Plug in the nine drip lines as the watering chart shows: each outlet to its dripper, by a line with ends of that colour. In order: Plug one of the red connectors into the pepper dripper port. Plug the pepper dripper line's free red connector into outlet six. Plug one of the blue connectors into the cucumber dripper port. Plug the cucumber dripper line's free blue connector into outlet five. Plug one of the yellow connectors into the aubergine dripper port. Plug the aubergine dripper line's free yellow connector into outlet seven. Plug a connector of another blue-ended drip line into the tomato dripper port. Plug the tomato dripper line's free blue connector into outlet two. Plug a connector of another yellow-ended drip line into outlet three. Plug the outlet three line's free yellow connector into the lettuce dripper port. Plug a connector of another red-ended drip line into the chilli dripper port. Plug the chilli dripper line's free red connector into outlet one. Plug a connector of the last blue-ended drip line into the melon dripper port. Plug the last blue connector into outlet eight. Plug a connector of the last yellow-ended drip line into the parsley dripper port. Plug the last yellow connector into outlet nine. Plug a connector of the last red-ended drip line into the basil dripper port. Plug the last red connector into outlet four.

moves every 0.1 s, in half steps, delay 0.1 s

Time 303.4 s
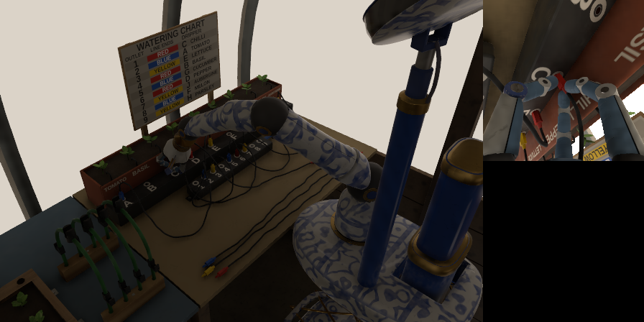C538 R435737548460584537439446557011t500482646i508507642m490508644e515646481

R497530501
hold
R496528502
R495528504
R495526504
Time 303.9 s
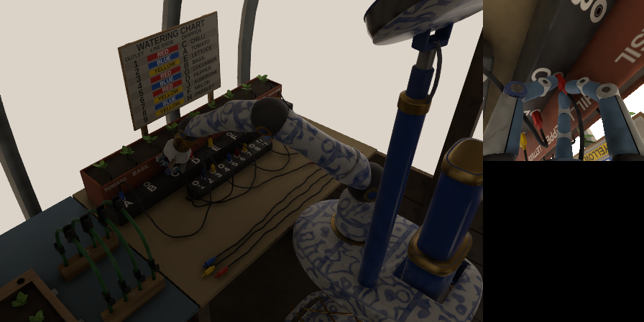C538 R435737548460584537439445557011t500482646i508507641m489507643e515646481

R497516501
R499504502
R499492502
R500484500m506497497
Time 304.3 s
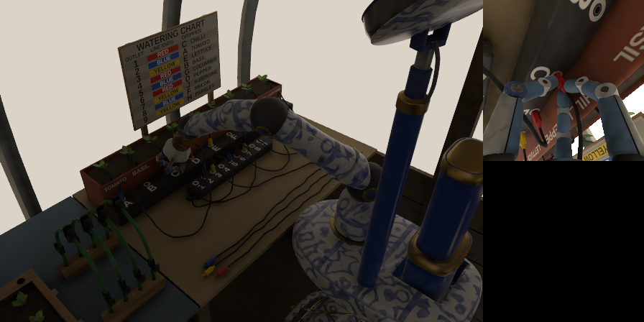C538 R434737548461585537438447558010t500482646i509504642m489505644e515646481

R501486498i493498497m506499497
Ri493500497
R500494500m507500497
hold
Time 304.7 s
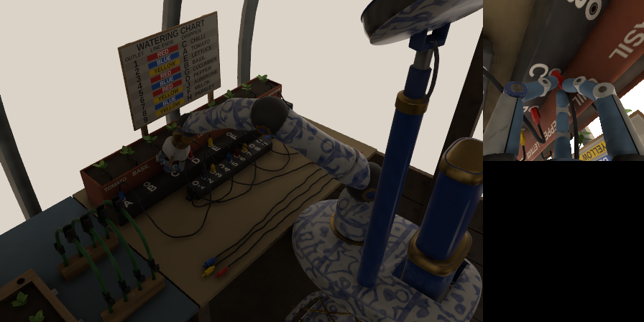C538 R434735548462585536438447558009t500482646i508502642m489504644e516646481

Rt500498500i511508505m493507503
R500498500t500492500i518513505m486511503
R501502498t500488500i524517504m480515502
Ri514509501m482512501
R504502498i504502500m486509500
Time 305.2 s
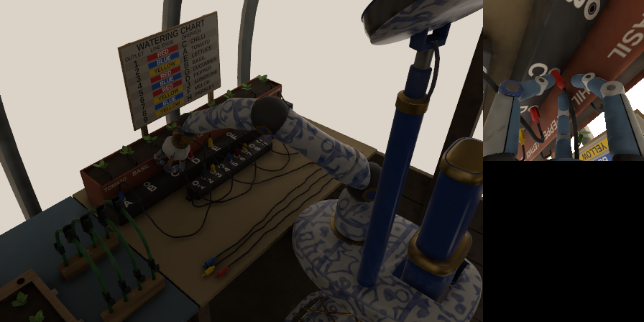C538 R434735548461585536438447558034t500475646i522513647m478513647e516645481

R508498493
R513492489m495504500
R525482480498498499500m499501500
R542478471496494495500m502499500
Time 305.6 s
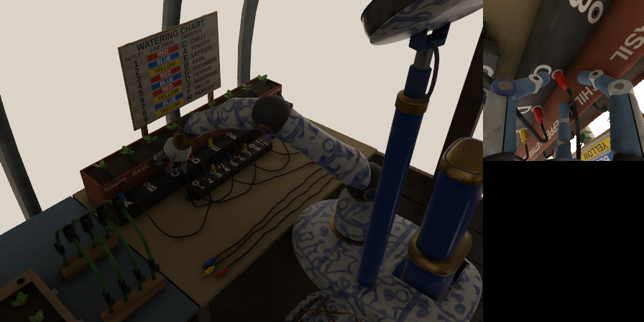C538 R436734546461585536438447558051t500470646i526515647m466521647e517644479

R560472463493486489500m504497500
R576470460491478483500m505497500
R593472461490472476500m506496500
R605476461490466469500m505497500e562452501
